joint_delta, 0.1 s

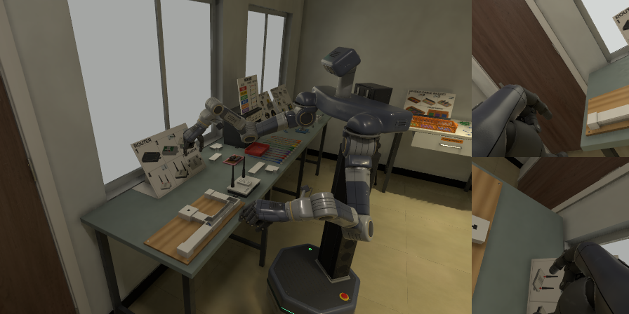R joints 18 72 -39 67 31 -93 -1, 658 -187 1012, -1 -25 -97, 95 31 -9, 39, tips 15 10 124, 15 84 125, 6 43 74, -10 40 66, -22 39 59. L joints 64 38 -33 93 73 -72 -36, 549 343 977, 45 -30 -84, -79 32 -53, 32, tips 15 -14 125, 15 -79 125, 6 -43 74, -10 -40 66, -21 -39 60. Torso joints 534. Base. Camera 796 1005 1530, -25 -87 -41, -96 27 3

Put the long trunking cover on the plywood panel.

R559481540525511476512501t500500500i500500500m500500499r500500500l501500500 L500500500500500500500501t500500500i500500500m500500500r500500500l500500500 B500500500
